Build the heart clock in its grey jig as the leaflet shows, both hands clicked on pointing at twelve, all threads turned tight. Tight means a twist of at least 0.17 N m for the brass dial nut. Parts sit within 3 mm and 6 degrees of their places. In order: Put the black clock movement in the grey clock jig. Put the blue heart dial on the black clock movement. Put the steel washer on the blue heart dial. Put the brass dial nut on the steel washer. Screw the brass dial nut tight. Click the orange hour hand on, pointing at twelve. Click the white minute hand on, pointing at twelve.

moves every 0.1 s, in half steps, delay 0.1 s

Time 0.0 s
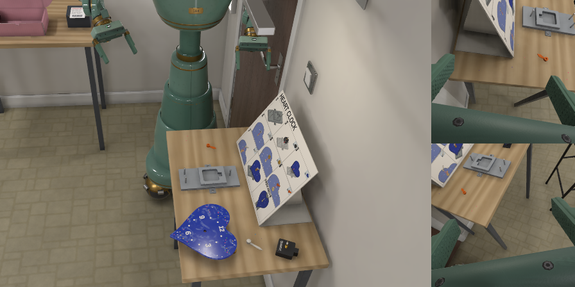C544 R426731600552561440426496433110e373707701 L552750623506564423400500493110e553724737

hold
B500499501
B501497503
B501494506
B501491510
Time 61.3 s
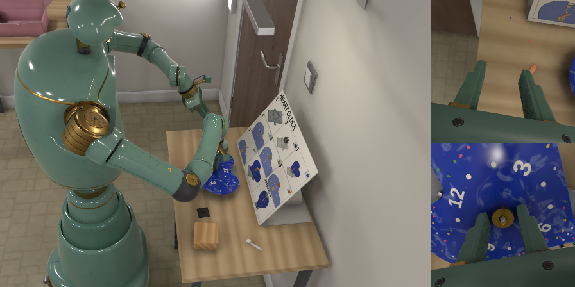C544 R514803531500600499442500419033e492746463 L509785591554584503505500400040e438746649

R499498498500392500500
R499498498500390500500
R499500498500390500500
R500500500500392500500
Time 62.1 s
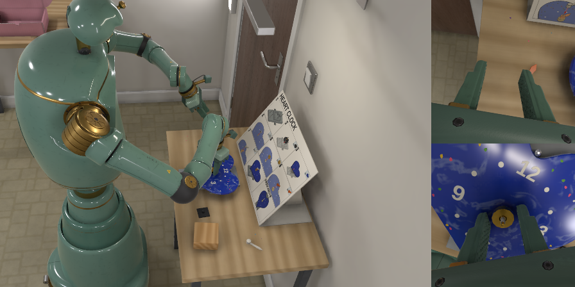C544 R514803531500600499587500451033e490749463 L509785591554584503505500400040e438746649

R500500500500414500500
R500498500500462500500
hold
R500500500500500500500
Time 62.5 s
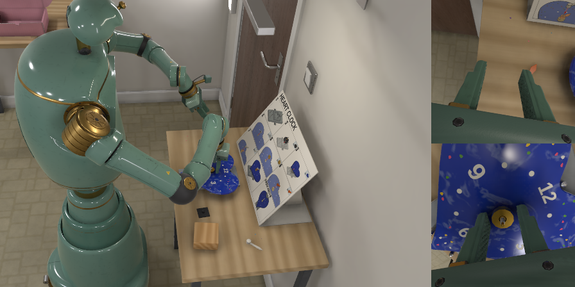C544 R514803531500600499599500488033e490749463 L509785591554584503505500400040e438746649

hold
hold
hold
R497498499500500500484
hold
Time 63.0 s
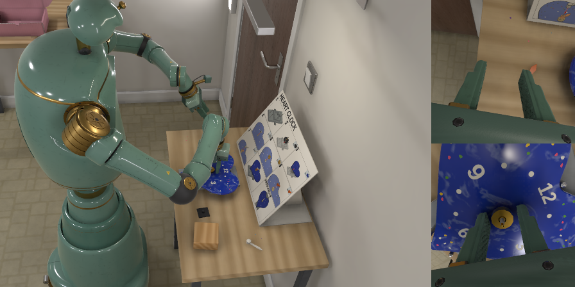C544 R514803531500600499599500488031e490749463 L509785591554584503505500400040e438746649

hold
hold
R500498500500526500494
R500498500500570500500
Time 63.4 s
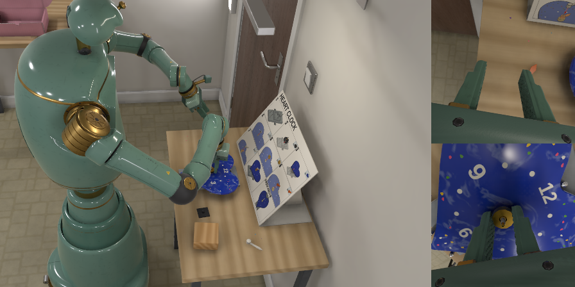C544 R514803531500600499598500480022e490749463 L509785591554584503505500400040e438746649

R500498500500598500500
R500500500502608499500
R500500500501610497500e499498498
R500498500500608500500
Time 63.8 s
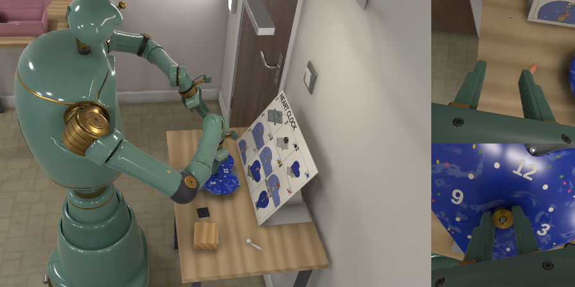C544 R514803531501600500554499416022e490748463 L509785591554584503505500400040e438746649

R500498500500608500500
R500500500500610500500
R500500500500610500500
R500500500500608500500
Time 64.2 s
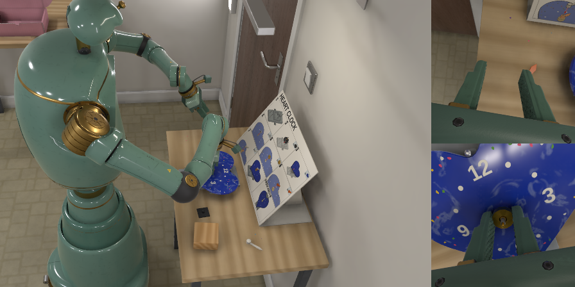C544 R514803531500600500472500404022e491746463 L509785591554584503505500400040e438746649

R500500500500608500500e503500501
R500500500500610500500
R500500500500610500500
R500500500500608500500
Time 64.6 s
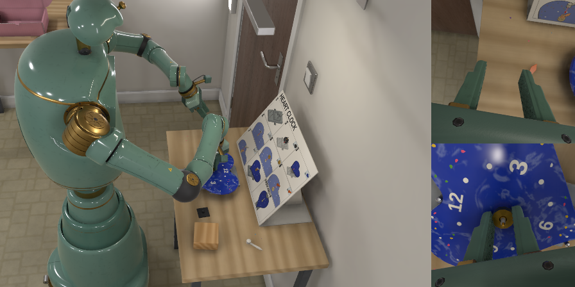C544 R514803531500600499410500456022e492745463 L509785591554584503505500400040e438746649

R500500500500610500500
R500500500500608500500
R500500500500608500500e500498500
R500500500500610500500
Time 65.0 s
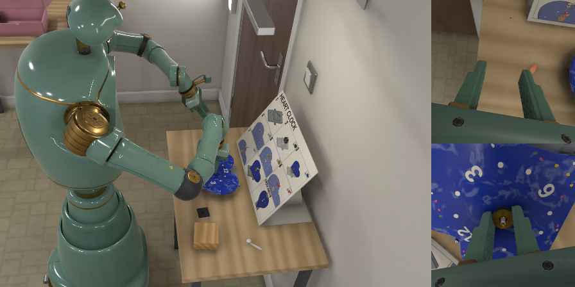C544 R514803531500600499408500539022e493744463 L509785591554584503506500400040e438746649

R500500500500610500500
R502500499500608500500
R502500499500608500500
R502500499499608498500
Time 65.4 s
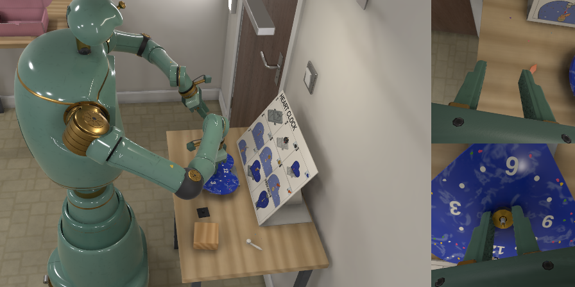C544 R514803531500600499467500594022e494742462 L509785591554584503505500400040e438746649

R502500499499610498500e500498500
R502500499500610500500
R500500500499610498500
R500500500499610498500
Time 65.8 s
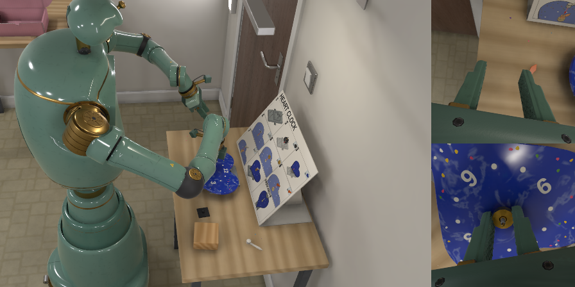C544 R514803531500600499549501587022e494740462 L509785591554584503505500400040e438746649

R500500500500584500500
R502500499502538499500
R500500500499510498500
hold
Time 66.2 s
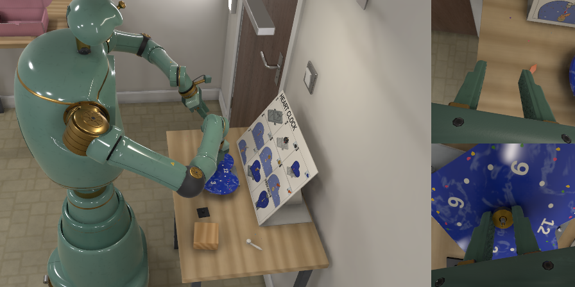C544 R514803531500600499579500562022e495739462 L509785591554584503505500400040e438746649

hold
R502500499502500499511
hold
hold
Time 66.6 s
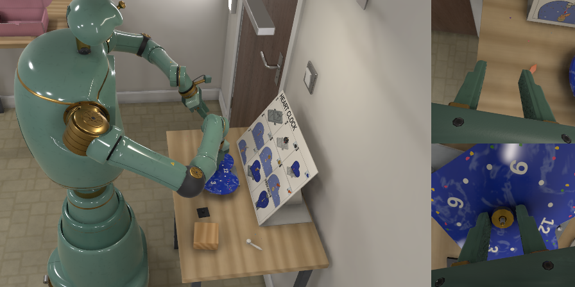C544 R514803531500600500579500562033e495739462 L509785591554584503505500400040e438746649

hold
R497498499500492500500
R497498499498452501500
R500500500498410501500
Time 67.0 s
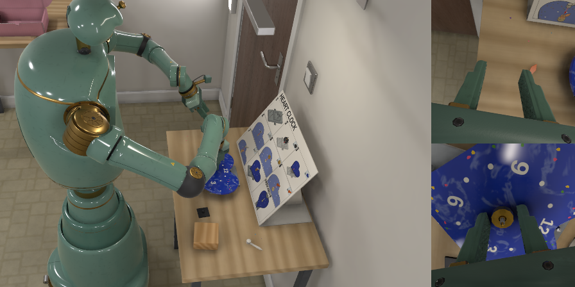C544 R514803531500600499568500573033e495740462 L509785591554584503505500400040e438746649

R500500500500394500500
R498500501500392500500
R498498501500390500500e494514501
R500498500500390500500
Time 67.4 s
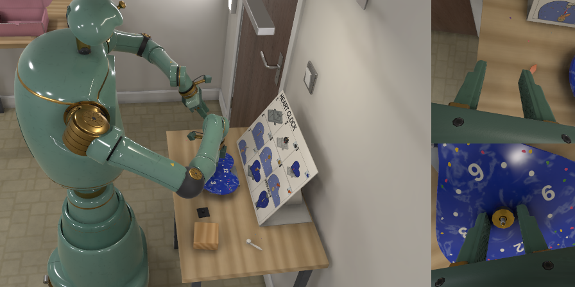C544 R514803531500600499491501600033e494742462 L509785591554584503505500400040e438746649

R500500500500390500500
R498500501500392500500
R498498501500392500500
R498498501500390500500
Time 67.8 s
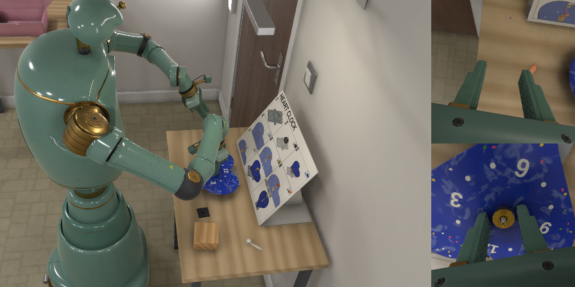C544 R514803531500600499420501559033e493743463 L509785591554584503505500400040e438746649

R498500501500390500500
R497500499500392500500
R499500498499392498500
R500500500499390498500
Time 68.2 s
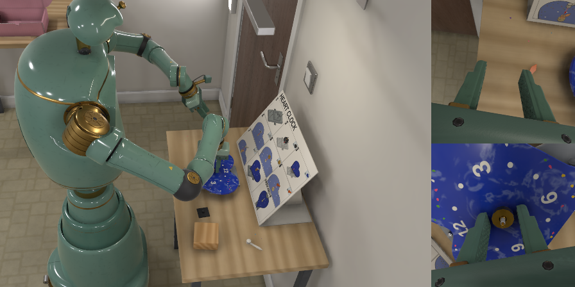C544 R514803531501600499402500479033e492744463 L509785591554584503505500400040e438746649

R498498501500390500500e495512503
R499498498500390500500
R499500498500392500500
R499500498500392500500
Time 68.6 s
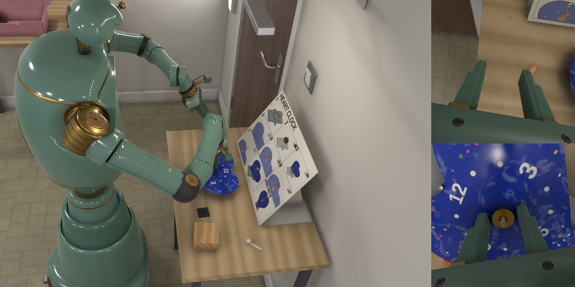C544 R514803531500600500450500413033e491746463 L509785591554584503505500400040e438746649

R500500500500390500500
R500498500499390498500
R499498498499390498500
R499500498500392500500
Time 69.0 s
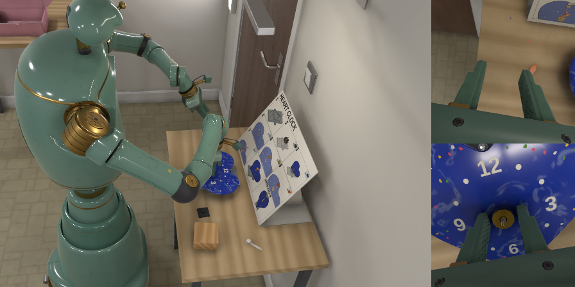C544 R514803531501600499532499405033e491747463 L509785591554584503505500400040e438746649

R500500500500390500500
R500500500500392500500e492510503
R499500498500390500500
R500498500500398500500
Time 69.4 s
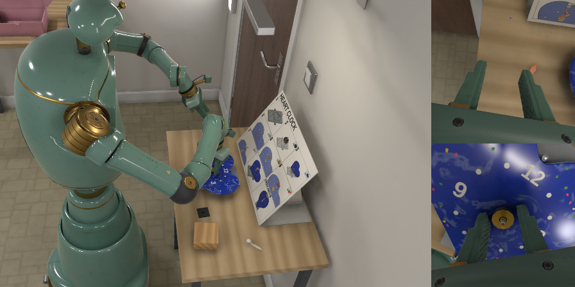C544 R514803531501600500592499462033e490749463 L509785591554584503505500400040e438746649

R500500500500438500500
R500500500500480500500
hold
hold
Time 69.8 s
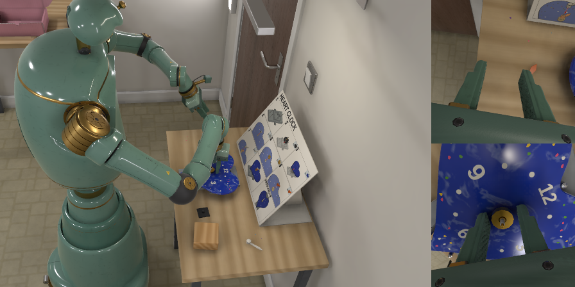C544 R514803531501600500599499489033e490749463 L509785591554584503505500400040e438746649

R499498498500500500484
hold
R500500500
hold
R500500500500526500494
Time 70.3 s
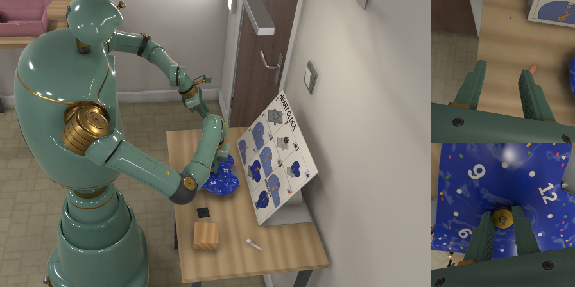C544 R514803531501600500599499489022e490749463 L509785591554584503505500400040e438746649

R500500500500570500500
R500500500500600500500
R500500500500608500500
R500500500500610500500e500500500
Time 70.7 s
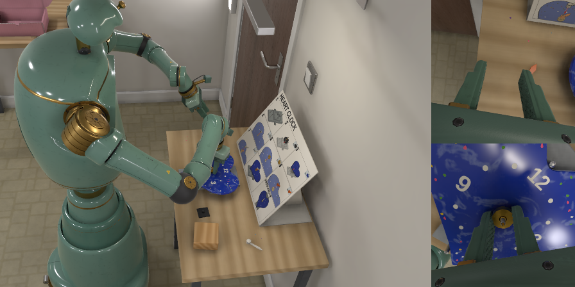C544 R514803531501600499578499437022e491748463 L509785591554584503505500400040e438746649

R500500500500610500500
R500500500502610499500
R500500500502610499500
R500500500500610500500
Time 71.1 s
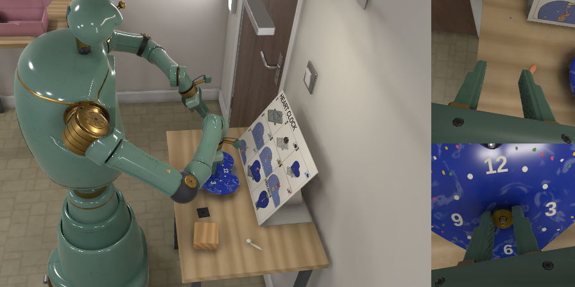C544 R514803531501600500504500400022e491747463 L509785591554584503505500400040e438746649

R500500500500608500500
R500500500500608500500
R500500500500610500500e501500502
R500500500500610500500
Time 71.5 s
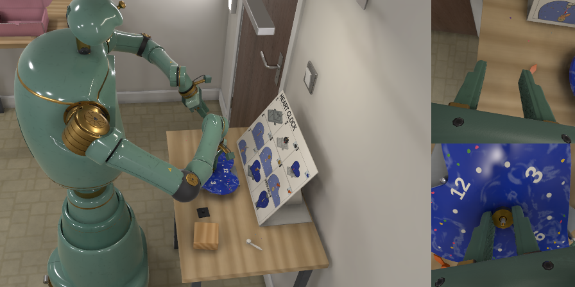C544 R514803531500600499428500431022e492746463 L509785591554584503505500400040e438746649

R500500500502610499500
R500500500502610499500
R500500500500610500500
R500500500500610500500
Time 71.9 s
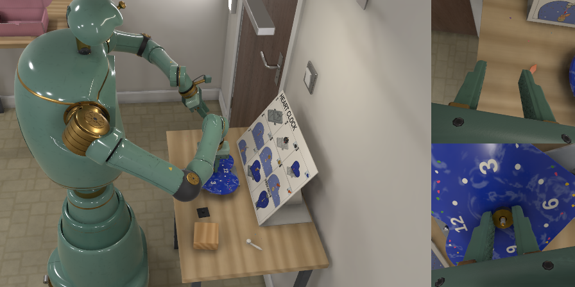C544 R514803531500600499400500508022e493744463 L509785591554584503505500400040e438746649

R500500500499610498500
R500500500499608498500e500498500
R502500499500608500500
R502500499502610499500
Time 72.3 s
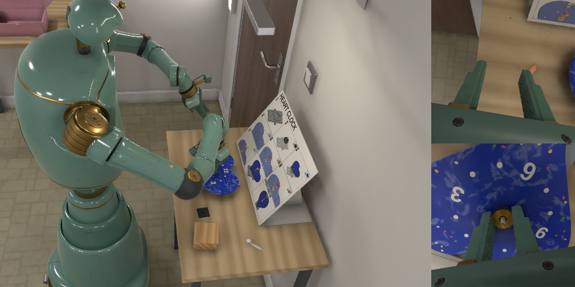C544 R514803531500600499440501580022e493743463 L509785591554584503505500400040e438746649

R500500500501610497500
R500500500500610500500
R500500500500608500500
R499500498500610500500e502498499
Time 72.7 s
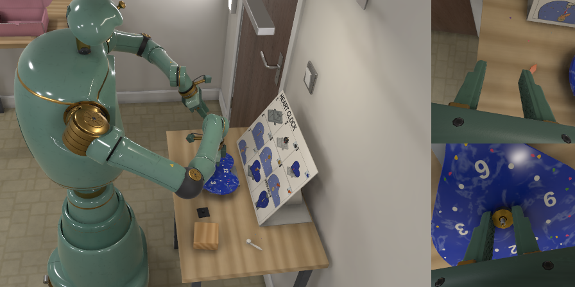C544 R514803531500600499521501598022e494741463 L509785591554584503505500400040e438746649

R499500498500610500500
R500500500500584500500
R500500500500540500500
hold
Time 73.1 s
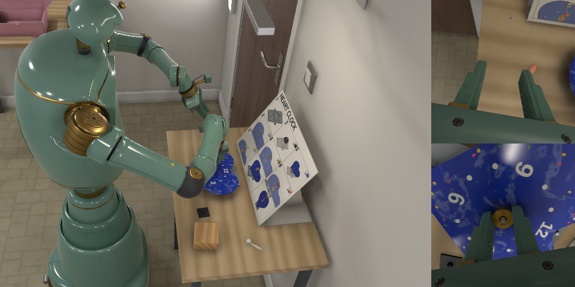C544 R514803531500600499578501562022e495740462 L509785591554584503505500400040e438746649

hold
R500500500500500500511
hold
hold
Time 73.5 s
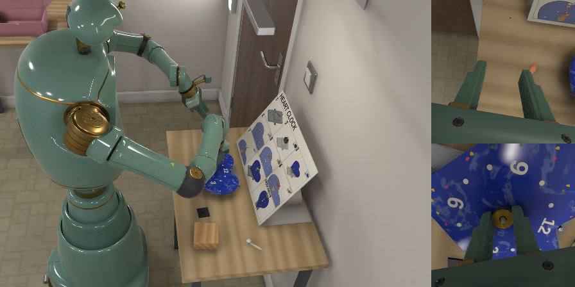C544 R514803531500600499579501561033e495740462 L509785591554584503505500400040e438746649

hold
R499498498500492500500
R500500500500452500500
R500500500500410500500
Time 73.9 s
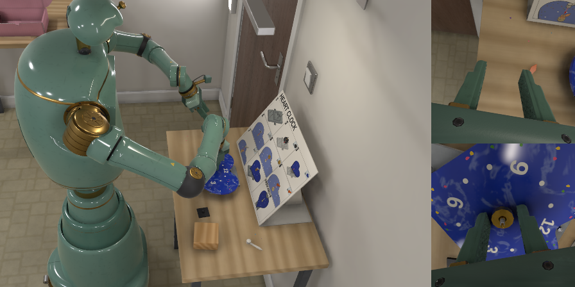C544 R514803531500600499574501567033e495740462 L509785591554584503505500400040e438746649

R498498501500392500500
R500498500500388500500
R500500500500388500500
R498500501500390500500
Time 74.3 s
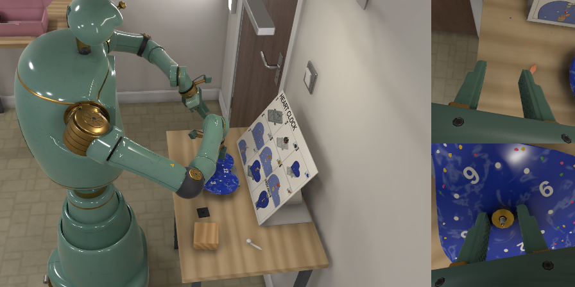C544 R514803531500600499501501600033e494742463 L509785591554584503505500400040e438746649

R498500501500390500500
R498500501500390500500e494512501
R500498500500390500500
R500498500500390500500
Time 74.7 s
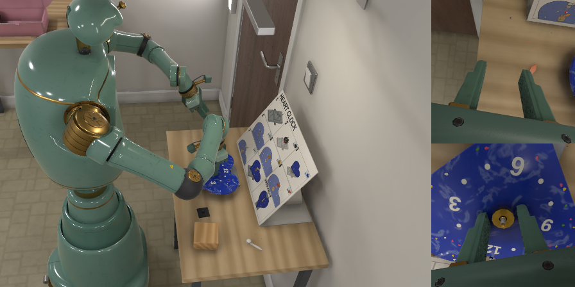C544 R514803532500600499425501567033e493744463 L509785591554584503505500400040e438746649

R497500499500390500500
R497500499499388498500
R499498498499390498500
R500498500500390500500
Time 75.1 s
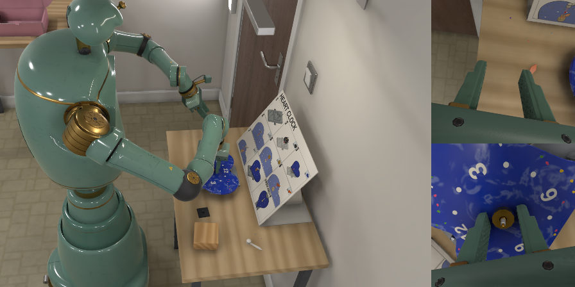C544 R514803531501600499401501487033e492745463 L509785591554584503505500400040e438746649

R500500500500388500500
R497500499500388500500e494512501
R497500499500388500500
R500500500500390500500
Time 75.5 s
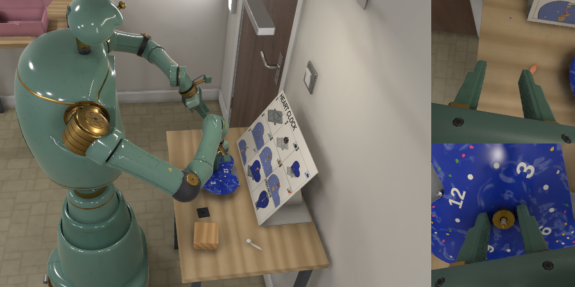C544 R514803531500600500445500417033e491747463 L509785591554584503505500400040e438746649

R500498500499390498500
R499498498500388500500
R499500498500388500500
R499500498500398500500
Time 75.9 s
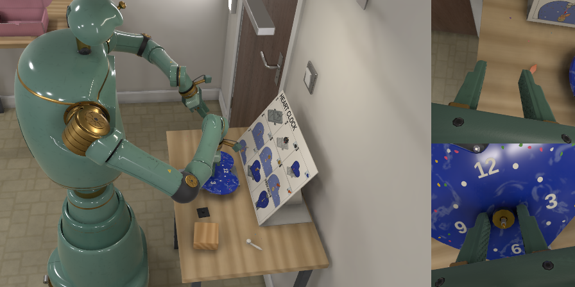C544 R514803531500600500527499404033e491748463 L509785591554584503505500400040e438746649

R500500500500438500500
R500500500500480500500
hold
R497498499500500500500
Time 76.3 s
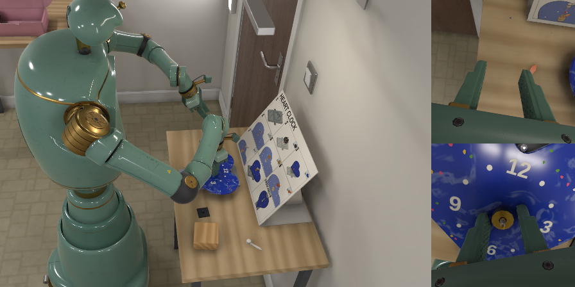C544 R514804531500600499561499421033e491748463 L509785591554584503505500400040e438746649

hold
hold
R500500500500500500484
hold
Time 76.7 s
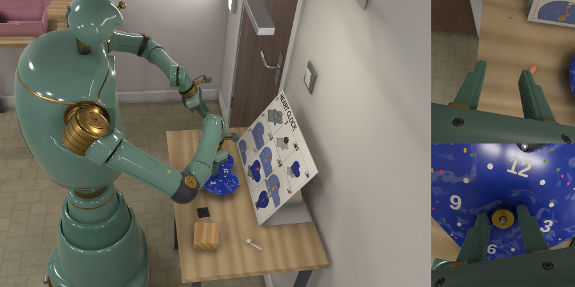C544 R514803531500600499561499421032e491748463 L509785591554584503505500400040e438746649

hold
hold
R500500500500508500494
R500500500500548500500
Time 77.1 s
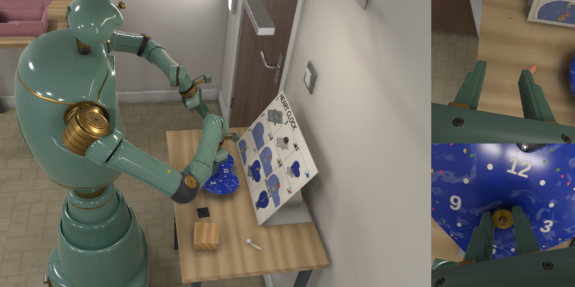C544 R514803531500600499560499420022e491748463 L509785591554584503505500400040e438746649

R500500500500592500500e500500500
R500500500500610500500
R500500500500610500500
R500500500500612500500
